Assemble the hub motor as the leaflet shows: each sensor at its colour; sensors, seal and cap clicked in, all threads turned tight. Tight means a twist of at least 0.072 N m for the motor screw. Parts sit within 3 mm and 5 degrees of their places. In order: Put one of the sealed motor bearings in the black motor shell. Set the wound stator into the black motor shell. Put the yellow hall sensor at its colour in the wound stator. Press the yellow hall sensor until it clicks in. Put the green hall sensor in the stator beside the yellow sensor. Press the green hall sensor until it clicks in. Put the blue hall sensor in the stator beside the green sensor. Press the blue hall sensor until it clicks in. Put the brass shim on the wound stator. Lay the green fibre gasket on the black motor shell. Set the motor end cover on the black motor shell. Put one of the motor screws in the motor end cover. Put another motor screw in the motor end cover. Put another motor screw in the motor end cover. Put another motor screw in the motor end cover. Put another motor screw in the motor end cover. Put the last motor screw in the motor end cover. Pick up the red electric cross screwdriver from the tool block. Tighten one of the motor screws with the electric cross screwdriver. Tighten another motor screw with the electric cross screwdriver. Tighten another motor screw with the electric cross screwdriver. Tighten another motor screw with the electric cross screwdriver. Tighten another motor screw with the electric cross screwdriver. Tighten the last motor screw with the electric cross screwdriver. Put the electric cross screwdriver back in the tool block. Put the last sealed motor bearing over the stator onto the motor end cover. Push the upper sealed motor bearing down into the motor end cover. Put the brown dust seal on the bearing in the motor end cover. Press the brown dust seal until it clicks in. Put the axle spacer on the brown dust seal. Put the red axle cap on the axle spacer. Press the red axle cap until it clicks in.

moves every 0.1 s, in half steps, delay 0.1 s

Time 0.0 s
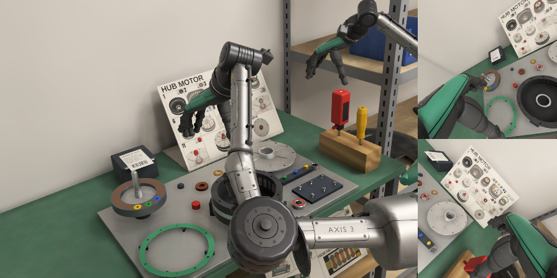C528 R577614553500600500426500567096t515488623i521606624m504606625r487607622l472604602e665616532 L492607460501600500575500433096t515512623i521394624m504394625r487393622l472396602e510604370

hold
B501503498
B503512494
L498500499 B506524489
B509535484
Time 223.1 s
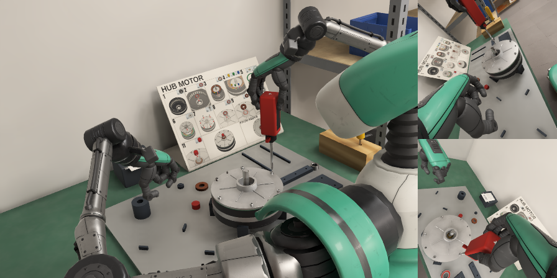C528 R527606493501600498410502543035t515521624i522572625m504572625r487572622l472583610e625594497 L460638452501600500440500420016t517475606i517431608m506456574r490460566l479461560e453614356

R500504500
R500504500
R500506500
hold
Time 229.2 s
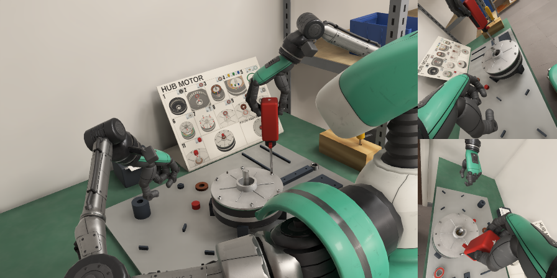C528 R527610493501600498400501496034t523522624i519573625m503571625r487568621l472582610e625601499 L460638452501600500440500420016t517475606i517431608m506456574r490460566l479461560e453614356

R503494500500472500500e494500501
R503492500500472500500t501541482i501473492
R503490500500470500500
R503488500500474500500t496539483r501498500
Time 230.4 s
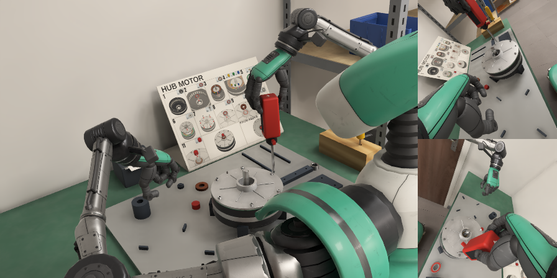C528 R527605492502600499405501470034t521523624i518574626m503571626r488569621l472582610e620600499 L460638452501600500440500420016t517475606i517431608m506456574r490460566l479461560e453614356

R468474435501542498500
R461480421501556498500e481454492
R459486417501566498500t496541482i500473492m501487495r501494499
R459492417500568500500
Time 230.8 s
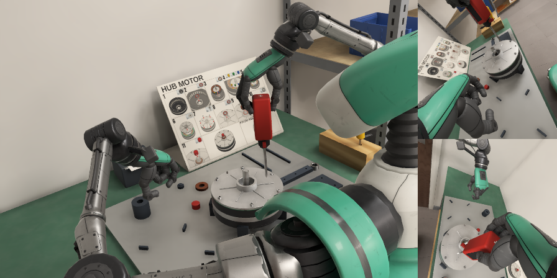C528 R520601477502600499400502508035t517522624i520573625m504572626r488571621l472582610e615591497 L460637452501600500440500420016t517475606i517431608m506456574r490460566l479461560e453614356

R459502420500562500500
R463508428500546500500i501475492
R470512442500530500500
R482514465
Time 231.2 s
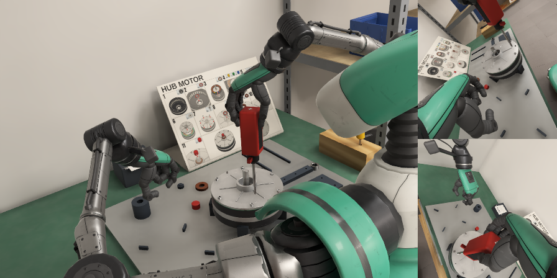C528 R511604460502600498410503543035t514521624i521572626m504572626r488572622l472582610e603583493 L460638452501600500440500420016t517475606i517431608m506456574r490460566l479461560e453614356

R494512482
R501508496
R501502498500500500500
R500500500
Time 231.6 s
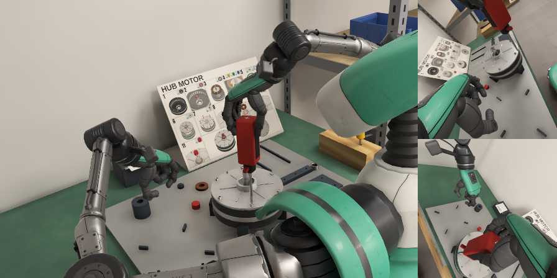C528 R511606459502600498410503543035t513521624i521572626m504572626r488572622l472582610e602583493 L460638452501600500439500420016t517475606i517431608m506456574r490460566l479461560e453614356

hold
hold
hold
Rt502542483i499476493r500492498
hold
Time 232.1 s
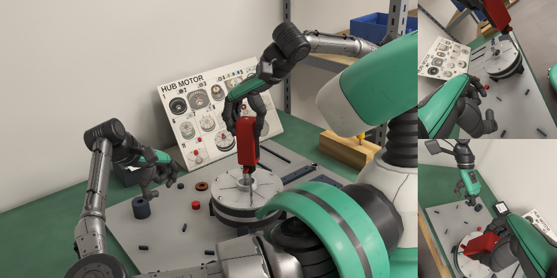C528 R511606459502600498410503543035t514521624i521572626m504572626r488572622l472582610e602583493 L460638452501600500440500420016t517475606i517431608m506456574r490460566l479461560e453614356

R500498500
R502500501503500500500
R502500504506500499500
R502500504507500501500e504488495
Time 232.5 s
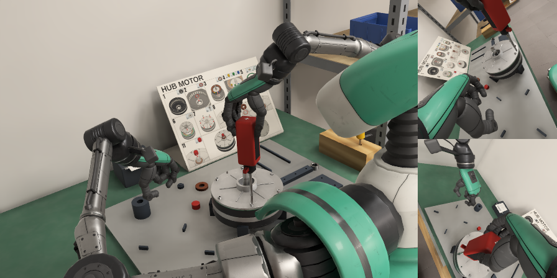C528 R511606460502600500410502544036t514521624i520572626m504572626r488572622l472582610e602583493 L460638452501600500440500420016t517475606i517431608m506456574r490460566l479461560e453614356

R500498503506500499500
R502498501
R500498500503500500500
R500500500
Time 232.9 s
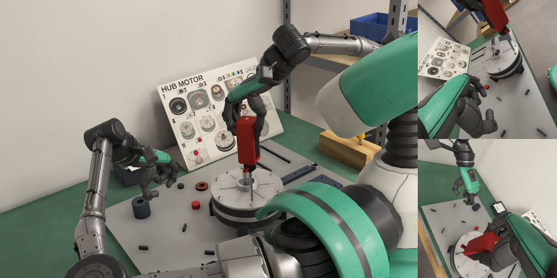C528 R511607460502600503410501544036t514521624i520572626m504572626r488572622l472582610e602582492 L460638452501600500440500420016t517475606i517431608m506456574r490460566l479461560e453614356

Rt503542483r500493498
hold
hold
R501498498
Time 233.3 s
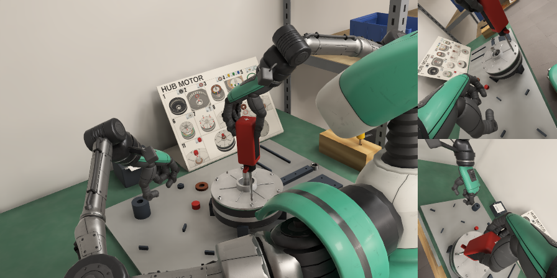C528 R511607460502600503410501544036t514521624i520572626m504572626r487572621l472582610e602582492 L460638452501600500440500420016t517475606i517431608m506456574r490460566l479461560e453614356

R501500496
hold
R500500497
R500504500
R500506500
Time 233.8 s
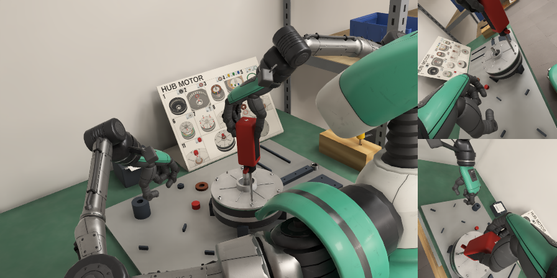C528 R511607460502600503410501544036t514521624i520572626m504572626r487572621l472582610e602582493 L460638452501600500440500420016t517475606i517431608m506456574r490460566l479461560e453614356

hold
R501500498
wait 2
R500494500t503542482r500494499
R500490500
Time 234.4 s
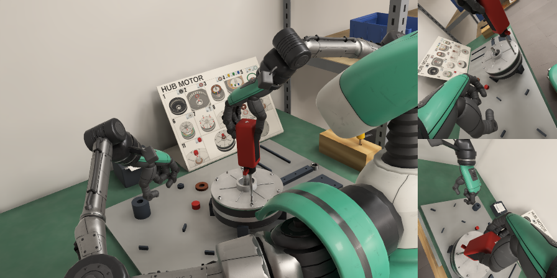C528 R511608460502600503410501544035t514521624i520572626m504572626r487572621l472582610e602582493 L460638452501600500440500420016t517475606i517431608m506456574r490460566l479461560e453614356

R500490497
R501492496
R501496496
R500500497
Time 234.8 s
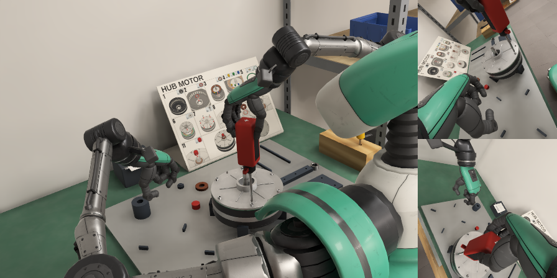C528 R511607460502600503410501544035t514521624i520572626m504572626r487572621l472582610e602582492 L460638452501600500440500420016t517475606i517431608m506456574r490460566l479461560e453614356

R500504500
R500506500
hold
R501500498
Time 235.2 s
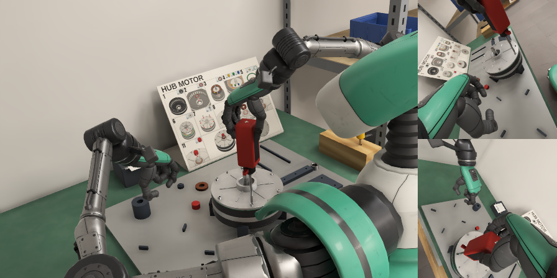C528 R510608460502600503410501544035t514521624i520572626m504572626r487572621l472582610e602582493 L460638452501600500440500420016t517475606i517431608m506456574r490460566l479461560e453614356

hold
hold
hold
R500504500
R500508500500502500500
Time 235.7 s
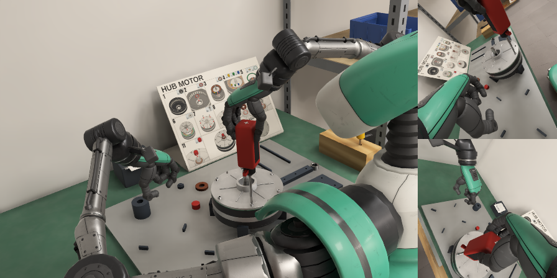C528 R510609460502600503410500544035t514521624i520572626m504572626r487572621l472582610e602582493 L460638452501600500440500420016t517475606i517431608m506456574r490460566l479461560e453614356

R503512500
R503514500
R500514500
hold
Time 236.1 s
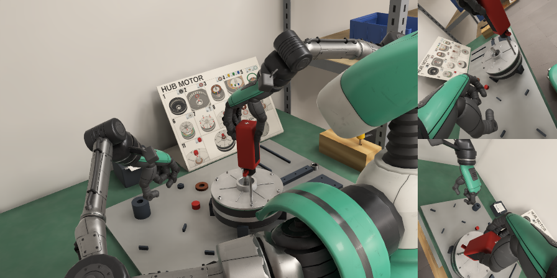C528 R510609459501600504410500544035t514521624i520572626m504572626r487572621l472582610e602583493 L460638452501600500440500420016t517475606i517431608m506456574r490460566l479461560e453614356

R500514500500502497500
hold
R500512500
R500512500
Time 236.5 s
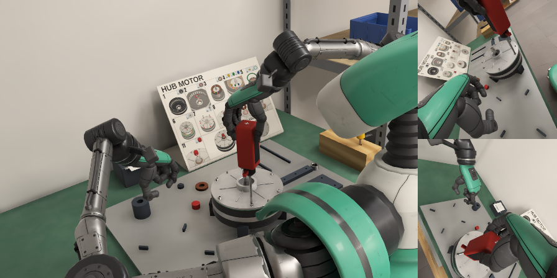C528 R510609459502600504411500545035t514521624i520572626m504572626r487572621l472582610e601582493 L460638452501600500440500420016t517475606i517431608m506456574r490460566l479461560e453614356

R501512498498502499500
hold
hold
R500514500
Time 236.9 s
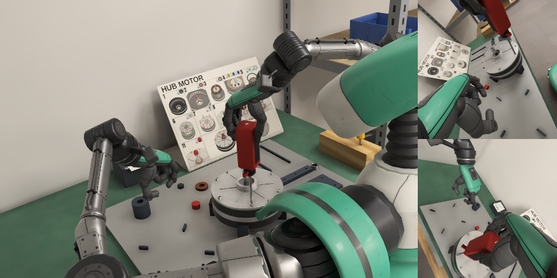C528 R511609459501600504411500546035t514521624i520572626m504572625r487572621l472582610e601582493 L460638452501600500440500420016t517475606i517431608m506456574r490460566l479461560e453614356

hold
R501512498
R501512498500502497500
hold
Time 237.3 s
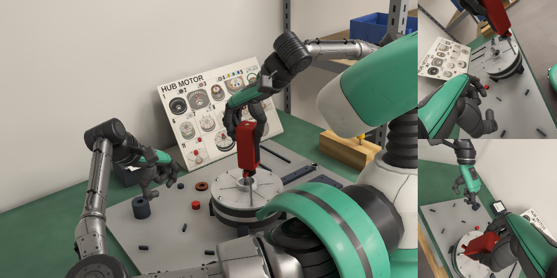C528 R511609459502600504411500546035t514521624i520572626m504572625r487572621l472582610e601582492 L460638452501600500440500420016t517475606i517431608m506456574r490460566l479461560e453614356

R500514500
hold
hold
R500514500498502499500
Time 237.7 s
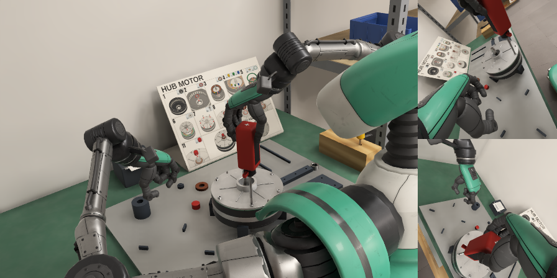C528 R511610459502600504412499547035t514521624i520572626m504572625r487572621l472582610e601582492 L460638452501600500440500420016t517475606i517431608m506456574r490460566l479461560e453614356

hold
hold
hold
hold
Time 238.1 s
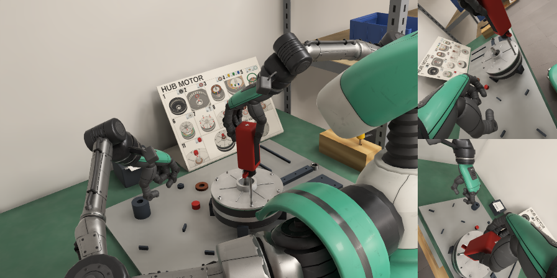C528 R510610459501600504412499547035t514521624i520572626m504572625r487572621l472582610e601582492 L460638452501600500440500420016t517475606i517431608m506456574r490460566l479461560e453614356

hold
R500514500500502497500
Rt504542483i501476492m501486495r500495499
hold
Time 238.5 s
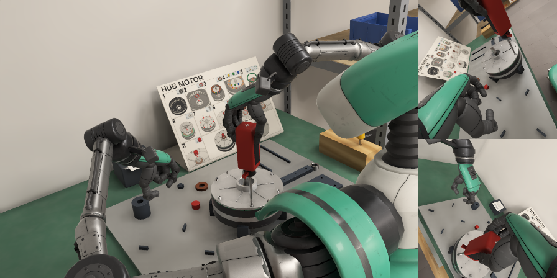C528 R510610459502600504412499548035t514521624i520572626m504572625r487572621l472582610e601582492 L460637452501600500440500420016t517475606i517431608m506456574r490460566l479461560e453614356

R502514501
R502514501498502499500
hold
hold
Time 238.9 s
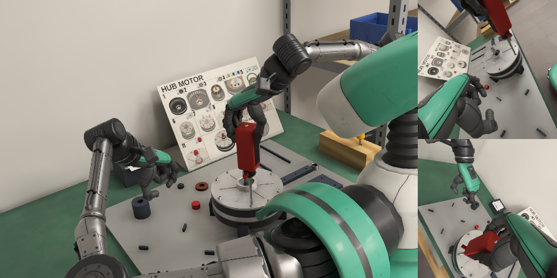C528 R511610459501600504413499549035t514521624i522571625m505572625r487572621l472582610e601582492 L460638452501600500440500420016t517475606i517431608m506456574r490460566l479461560e453614356

hold
hold
R502512501498502499500
R500514503
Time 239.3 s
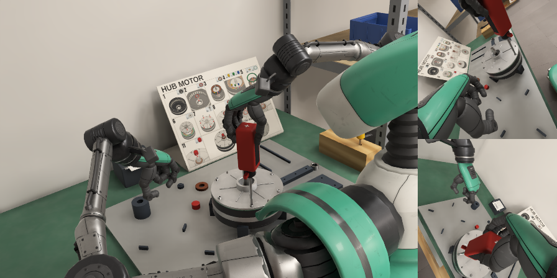C528 R511610458501600503413499549035t510521624i522570625m505573625r487574621l472582610e601582492 L460637452501600500440501420016t517475606i517431608m506456574r490460566l479461560e453614356

Rt509542482i498478493
R500512503500502497500
R499498502500500500500t514543483i498480494r501493499
Rt517544482i498482494
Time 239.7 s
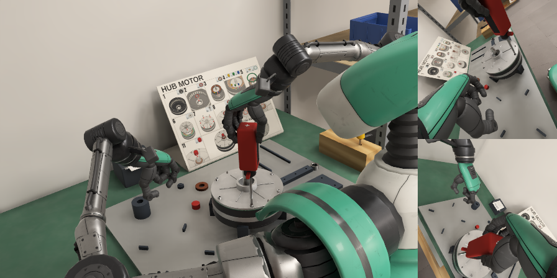C528 R510610458502600504412500548035t504520623i522567625m506573625r487575622l472582610e601582492 L460638452501600500440501420016t517475606i517431608m506456574r490460566l479461560e453614356

hold
Rt523545482i498485495m498484495
Rt524545481i498484495
Rt525545481
R502498501500494500500t526546481
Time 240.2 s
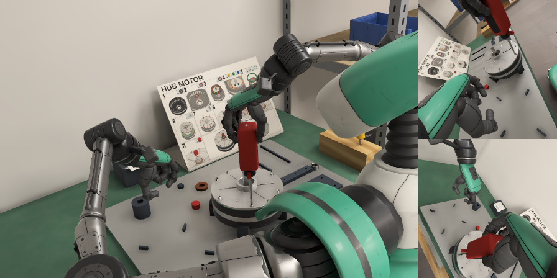C528 R510610458501600503411499546035t504520623i522567625m506573625r487576622l472582610e601583493 L460637452501600500440501420016t517475606i517431608m506456574r490460566l479461560e453614356

R502498501500480500500
R502498501500474500500
R503500500500472500500
R501500498500472500500t521545479i498480493m498484494r500493499
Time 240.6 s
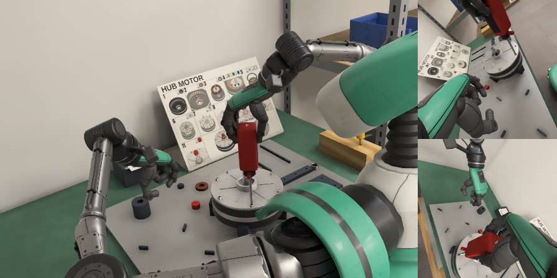C528 R511610459500600503404499527036t512521624i522570625m506573626r487573622l472582610e604587495 L460638452501600500440500420016t517475606i517431608m506456574r490460566l479461560e453614356

R500500497500472500500
R501500498502472501500t516544480i498477492r501494499
R501498498502472501500
R501498498500472500500t511542482i499474492r501495499
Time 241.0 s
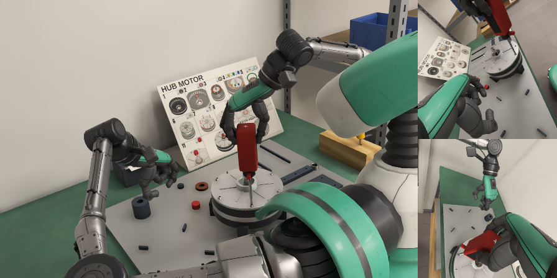C528 R511610459500600503400500501035t522523624i521573626m504572625r486569621l472582610e605591496 L460638452501600500440500420016t517475606i517431608m506456574r490460566l479461560e453614356

R501498498500470500500t508541482e505512504
R503496500500470500500t504541482i499473491m500486495r501497499
R503494500500470500500
R503490500500470500500t498540483i500472491
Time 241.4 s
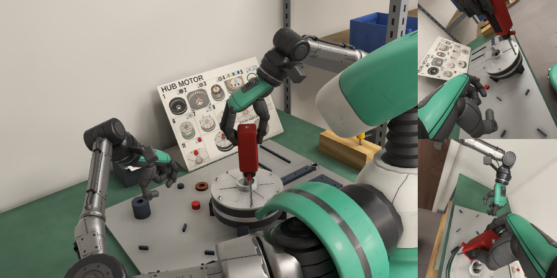C528 R511610459499600503403500477032t529524623i519574625m503569625r487566621l472582610e606594497 L460638452501600500440500420016t517475606i517431608m506456574r490460566l479461560e453614356

R503488500499472502500t496539483m501489496r500499500
R503492500500482500500t494539483
Rt493539484
Rt493540483r500498500
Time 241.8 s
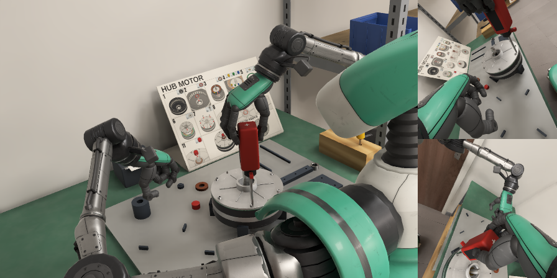C528 R511609459499600503406500467033t527523624i520574626m503570625r487566621l472582610e605596497 L460638452501600500440500420016t517475606i517431608m506456574r490460566l479461560e453614356

R501498498500500500500t493540483m501488495
R500496500
R497484503t494540483r501496499
R494470508500502500500
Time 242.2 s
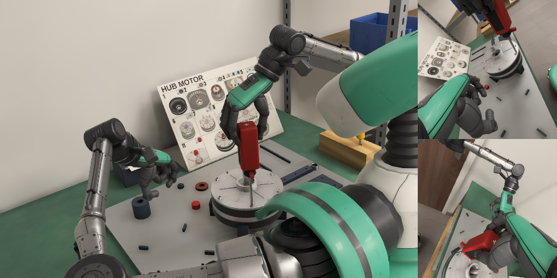C528 R511607459498600503406500467035t522523624i521573626m504571625r487568622l472583610e604596497 L460638452501600500440500420016t517475606i517431608m506456574r490460566l479461560e453614356

R480466528500518500500t494541483
R464470550502536501500e488466490
R454478566502554501500t495541482i499474492
R450484570502564501500
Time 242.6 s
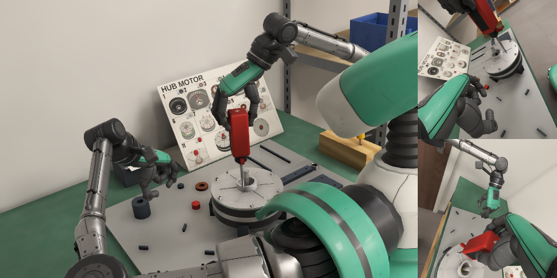C528 R504602469499600504400500490035t518522624i521572625m504572625r487570622l472583610e602590495 L460638452501600500440500420016t517475606i517431608m506456574r490460566l479461560e453614356

R446490572503566500500
R446496572503566500500
R450504567503554500500
R457510558503538503500e464488484
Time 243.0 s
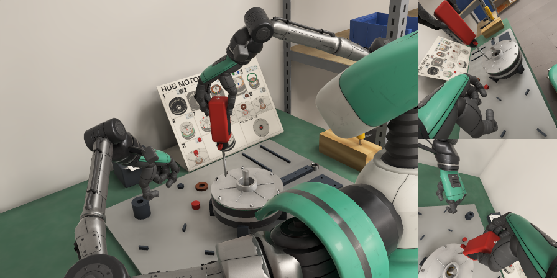C528 R493602484502600504406500535035t516521624i521571625m504572625r487570622l472583610e593585491 L460638452501600500440500420016t517475606i517431608m506456574r490460566l479461560e453614356

R471514541502522501500e479498491
R487514523502508501500e491504498
R496512507e499504502
R500504500
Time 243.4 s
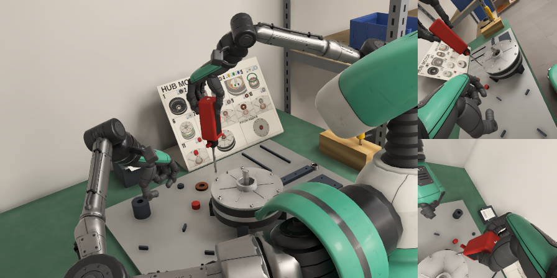C528 R489605490502600505410500543035t515521624i521571625m504572625r487570622l472583610e591585490 L460638452501600500439500420016t517475606i517431608m506456574r490460566l479461560e453614356

R501500498
R501500498
hold
hold
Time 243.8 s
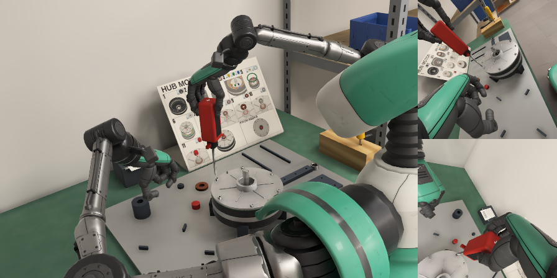C528 R489606490502600505410499543035t515521624i521571625m504572625r487570622l472583610e591585490 L460638452501600500440500420016t517475606i517431608m506456574r490460566l479461560e453614356

Rt499543482i499477493r502492498
hold
hold
hold
R502502501
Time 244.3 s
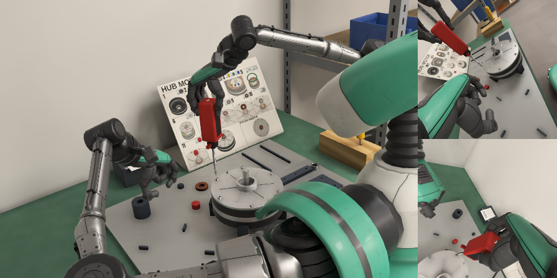C528 R489606490502600505410499543035t514521624i520571625m504572625r487571622l472583610e591585490 L460638452501600500440500420016t517475606i517431608m506456574r490460566l479461560e453614356

R502504501
R502506501
R503506500
R501506498
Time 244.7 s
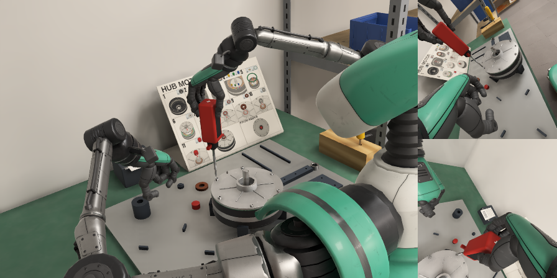C528 R489607490502600505410499543036t514521624i520571625m504572625r487571622l472583610e591586491 L460638452501600500440500420016t517475606i517431608m506456574r490460566l479461560e453614356

R500504500
R500502500
hold
hold
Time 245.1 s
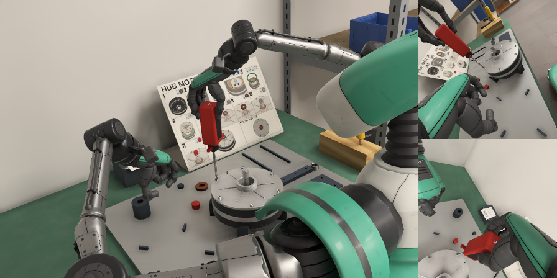C528 R489609490502600505410499543036t514521624i520571625m504572625r487571622l472583610e591587491 L460638452501600500440500420016t517475606i517431608m506456574r490460566l479461560e453614356

hold
R501500498
R501506498
R501510498
R500514500
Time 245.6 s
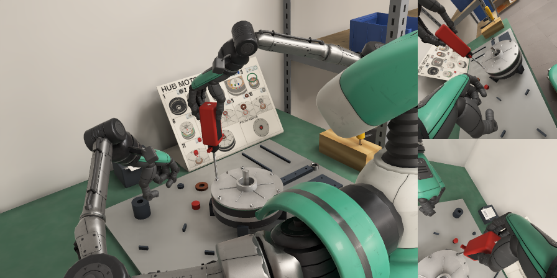C528 R489609490501600505410499543035t514521624i520571625m504572625r487572622l472583610e592587491 L460637452501600500440500420016t517475606i517431608m506456574r490460566l479461560e453614356

R500514503500502497500
R500514503
R499516502
Rt502542482
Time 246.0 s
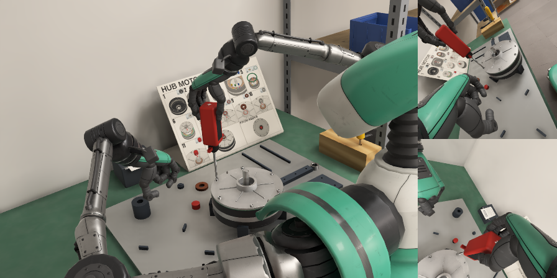C528 R489609490501600505410499544035t513521624i520571625m504572625r487572622l472583610e591587491 L460638452501600500440500420016t517475606i517431608m506456574r490460566l479461560e453614356

R500516500498502499500
hold
hold
hold
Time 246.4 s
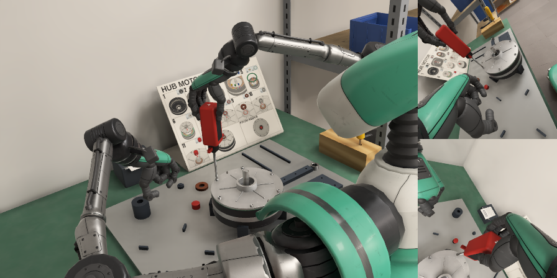C528 R489609490501600505411499545036t513521624i520571625m504572625r487572622l472583610e591587491 L460638452501600500440500420016t517475606i517431608m506456574r490460566l479461560e453614356

Rt504543483r501491498
R502514501500502497500
R502516501
hold
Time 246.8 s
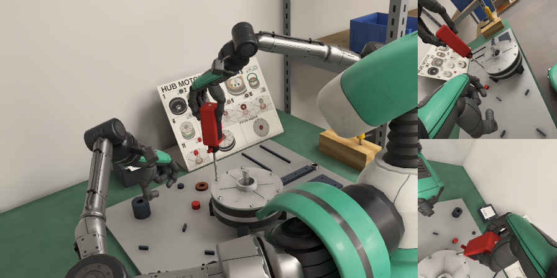C528 R490609490501600506411499545036t514521624i520571625m504572625r487571622l472582610e591587491 L460638452501600500440500420016t517475606i517431608m506456574r490460566l479461560e453614356

hold
R499516502498502499500
hold
hold
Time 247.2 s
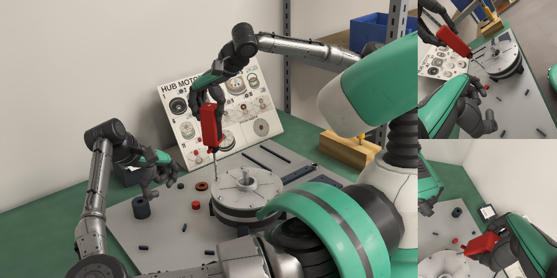C528 R489609490501600505411498546036t514521624i520571625m504572625r487571622l472582610e591587491 L460637452501600500440500420016t517475606i517431608m506456574r490460566l479461560e453614356

hold
hold
R500516503498502499500
hold
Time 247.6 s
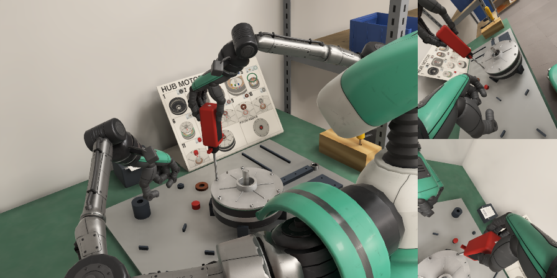C528 R489610490501600505412498547036t514521624i520571625m504572625r487571622l472582610e591587491 L460637452501600500440501420016t517475606i517431608m506456574r490460566l479461560e453614356

hold
R499514502500502497500
R499516502
hold
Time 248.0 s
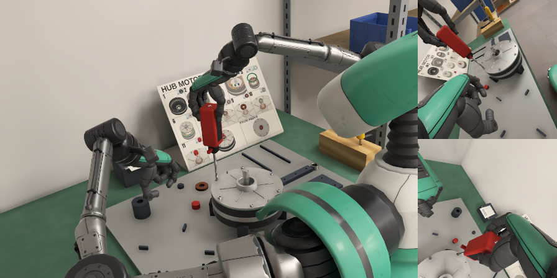C528 R489610490501600505412499547036t514521624i520571625m504572625r487571622l472582610e591587491 L460637452501600500440500420016t517475606i517431608m506456574r490460566l479461560e453614356

hold
hold
Rt504543482m500487496r502492498
R500516503498502499500
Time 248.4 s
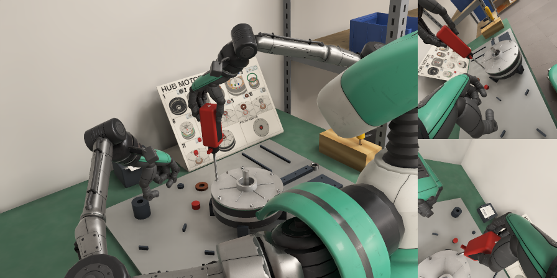C528 R489610490501600505412499547036t514521624i520571625m504572625r487571622l472582610e591587491 L460637452501600500440500420016t517475606i517431608m506456574r490460566l479461560e453614356

hold
hold
R500516503500502497500
hold
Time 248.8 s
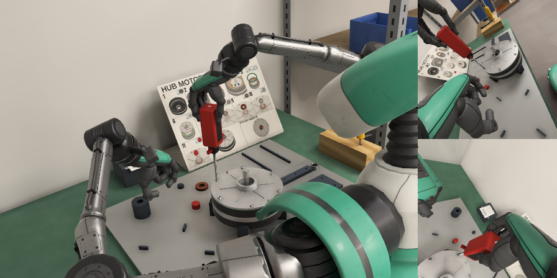C528 R489610490501600505412499548036t514521624i520571625m503572625r487571622l472583610e591587491 L460637452501600500440500420016t517475606i517431608m506456574r490460566l479461560e453614356

hold
hold
R500514503498502499500
hold
